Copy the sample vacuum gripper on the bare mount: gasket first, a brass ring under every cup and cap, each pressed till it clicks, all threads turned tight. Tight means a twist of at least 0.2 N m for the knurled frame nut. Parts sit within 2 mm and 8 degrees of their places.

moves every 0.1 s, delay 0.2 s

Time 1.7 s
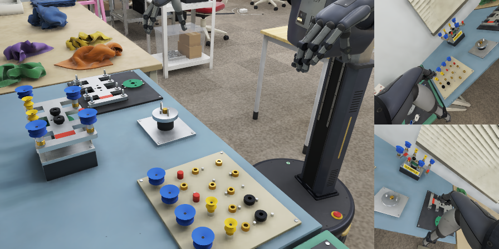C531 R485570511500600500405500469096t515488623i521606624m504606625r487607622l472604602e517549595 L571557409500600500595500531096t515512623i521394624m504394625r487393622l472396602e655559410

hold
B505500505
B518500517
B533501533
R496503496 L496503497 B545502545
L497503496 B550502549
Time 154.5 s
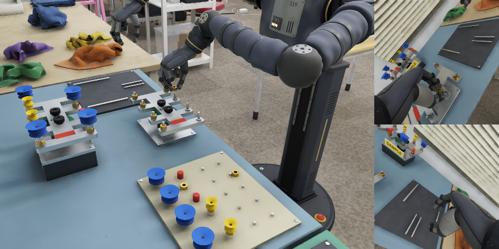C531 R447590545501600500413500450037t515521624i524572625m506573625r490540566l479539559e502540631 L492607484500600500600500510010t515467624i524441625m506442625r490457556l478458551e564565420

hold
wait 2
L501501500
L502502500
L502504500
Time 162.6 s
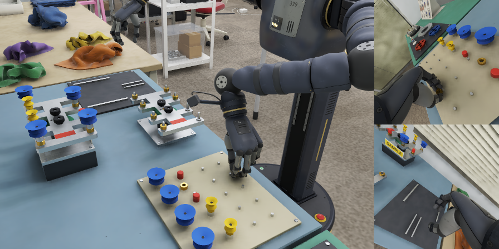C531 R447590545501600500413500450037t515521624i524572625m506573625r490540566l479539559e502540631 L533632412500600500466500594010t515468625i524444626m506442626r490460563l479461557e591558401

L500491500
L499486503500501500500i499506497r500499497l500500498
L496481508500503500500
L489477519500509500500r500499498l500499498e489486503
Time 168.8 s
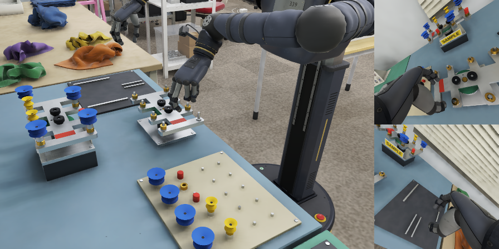C531 R447590545501600500413500450037t515521624i524572625m506573625r490540566l479539559e502540631 L500607454500600500568500574054t515488624i524419625m506419625r490460566l479461559e570543413

L495504446500512501500e534505483
L496506445500513501500e532504486
L496508445500513500500
L495510446500512500500
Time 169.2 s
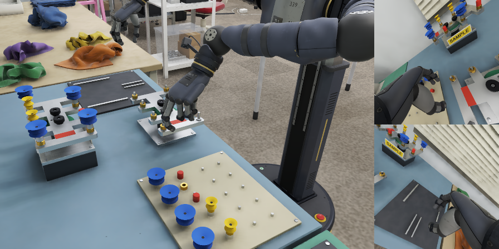C531 R447590545501600500413500450037t515521624i524572625m506573625r490540566l479539559e502540631 L498609430501600500579499561054t515488624i524419625m506419625r490460566l479461559e585544404

L494511447500511501500
L495511447500511501500
L496511451499509501500
L497511457499507501500e498506500
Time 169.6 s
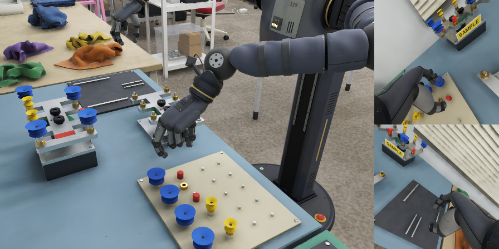C531 R447590545501600500413500450037t515521624i524572625m506573625r490540566l479539559e502540631 L495613406501600501589499546054t515488624i524419625m506419625r490460566l479461559e594547400

L497511467500505500500
L497510479500503500500
L499509489
hold
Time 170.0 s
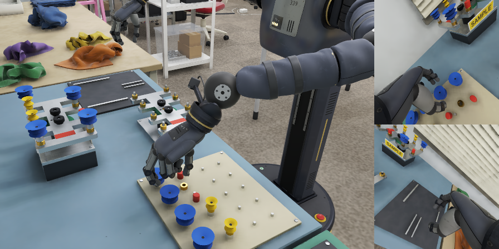C531 R447590545500600500413500450037t515521624i524572625m506573625r490540566l479539559e502539631 L494618388500600501593499536054t515488624i524419625m506419625r490460566l479461559e594550400

hold
hold
L500500500
hold
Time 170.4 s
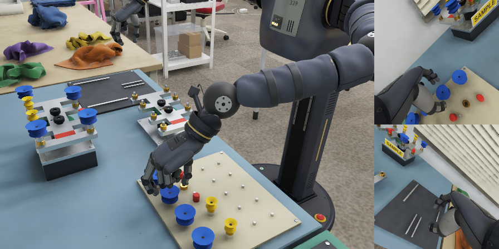C531 R447590545501600500413500450037t515521624i524572625m506573625r490540566l479539559e502540631 L493620385500600501594499535054t515488624i524419625m506419625r490460566l479461559e593552400

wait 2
L500509501
L499518501499500501500
L499520500
L500516500
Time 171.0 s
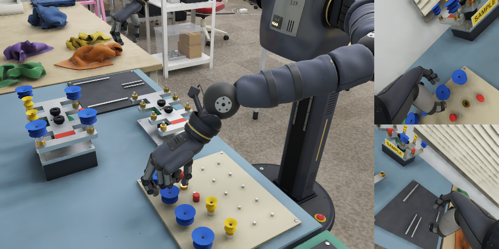C531 R447590545500600500413500450037t515521624i524572625m506573625r490540566l479539559e502540631 L493621385500600500594500535054t515488624i524419625m506419625r490460566l479461559e593553400

L501509500500500500500
hold
hold
L500500500t500496500i500504500m501504500
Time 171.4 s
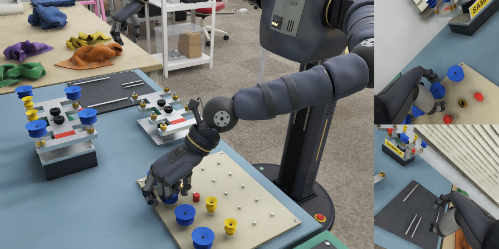C531 R447590545501600500413500450037t515521624i524572625m506573625r490540566l479539559e502540631 L493628385500600500594500535054t515488624i524419625m506419625r490460566l479461559e592556401

Lt500495500i500505500m501505500
Lt500495500i500505500m500505500
Lt500496500i500505500m500505500
Lt500496500i500505500m500505500
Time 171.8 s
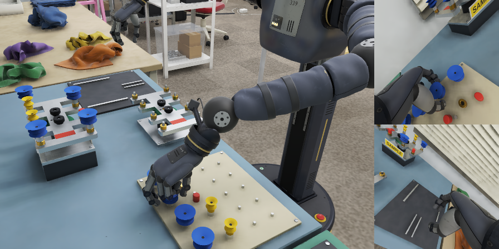C531 R447590545501600500413500450037t515521624i524572625m506573625r490540566l479539559e502540631 L493628385500600500594500535046t515484624i524423626m507423625r490460566l479461559e592556401

Lt500496500i500505500m500505500
Lt500496500i500505500m500505500
Lt500496500i500506500m500505500
Lt499500500i500501500m500501500
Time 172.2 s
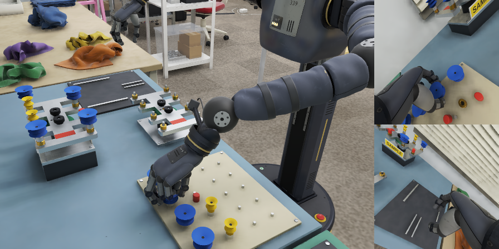C531 R447590545501600500413500450037t515521624i524572625m506573625r490540566l479539559e502540631 L493628385500600500594500535036t515480624i524429626m506429626r490460566l479461559e592556401

Lt500494499i499502499m500502499
Lt501488498i499504499m500504498r500500497l500500498
Lt501484496i499507498m500507497
Lt501486497r500500497l501500497
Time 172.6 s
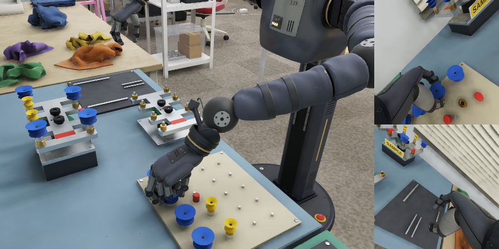C531 R447590545501600500413500450037t515521624i524572625m506573625r490540566l479539559e502540631 L493628385500600500594500535033t515479624i524431625m506430625r490460566l479461559e592556401

L500498500t501486497i499508498m499508498r500500497
L500495500l501499498
L500493500r500500497l500500498
L500491500m500506498l500500498
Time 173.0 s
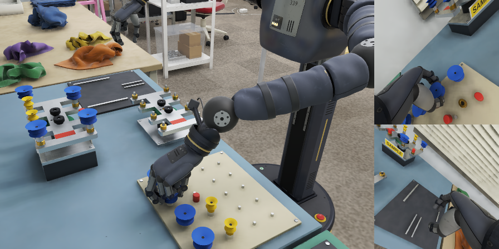C531 R447590545501600500413500450037t515521624i524572625m506573625r490540566l479539559e502540631 L493628385500600500594500535029t515476624i524432625m506432625r490460562l479461556e592556401

L499485502r500499497l500500498
L498479506
L493476520r500499498l500499498e498485500
L488476536e491482503
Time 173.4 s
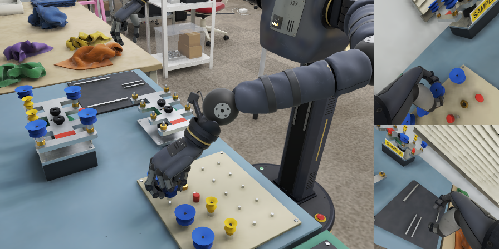C531 R447590545501600500413500450037t515521624i524572625m506573625r490540566l479539559e502540631 L493623386500600500594500535027t515475624i523433625m506433625r490459559l479460553e593554401

L484479546
L483484549t500488497r499499499l500499499
L482486551
L483488551
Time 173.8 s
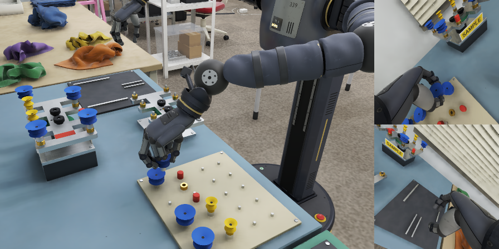C531 R447590545501600500413500450037t515521624i524572625m506573625r490540566l479539559e502541631 L487613401499600500594501535027t515475624i523433625m506433625r490459557l479459552e590548402

L483488551e474490513
L482488551e473490515
L482489551e472493517
L483492551e470494520
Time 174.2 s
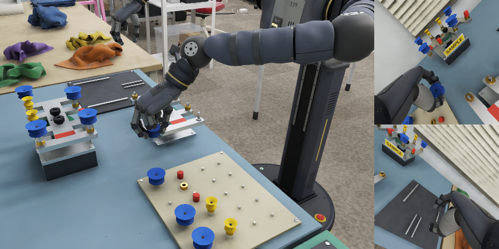C531 R447590545500600500413500450037t515521624i524572625m506573625r490540566l479539559e502540631 L480608424500600500594501535026t515474624i523433625m506433625r490458556l478459551e580545406

L483493551e470495522
L482493552e468496526
L482495552e469497528
L482495552e469498531
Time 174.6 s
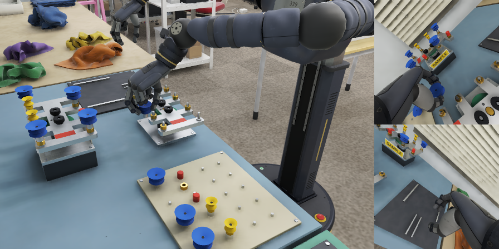C531 R447590545500600500413500450037t515521624i524572625m506573625r490540566l479539559e502540631 L473604446500600500594500535026t515474624i523433625m506433625r490458556l478459551e568542415

L483496551e472498532
L483496550
L485497545
L488500538
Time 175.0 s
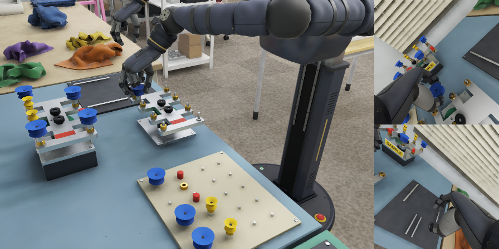C531 R447590545501600500413500450037t515521624i524572625m506573625r490540566l479539559e502540631 L465602469500600500594500535026t515474624i523433625m506433625r490458556l478459551e555541428

L491503527
L494505516
L497504507
hold
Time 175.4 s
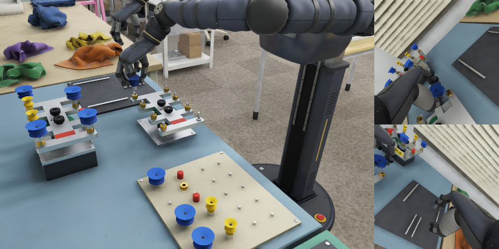C531 R447590545501600500413500450037t515521624i524572625m506573625r490540566l479539559e502540631 L460603483500600499594500535026t515474624i523433625m506433625r490458556l478459551e547542440

hold
L501500500
hold
hold
hold
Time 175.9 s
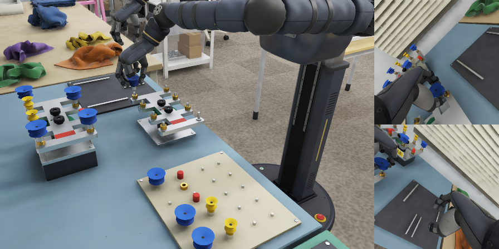C531 R447590545501600500413500450037t515521624i524572625m506573625r490540566l479539559e502540631 L460604484500600500594500535026t515474624i523433625m506433625r490458556l478459551e546543442

L500501500
L500503500
L500505500e500498501
L500505500e500498501
L500505500
L501506500
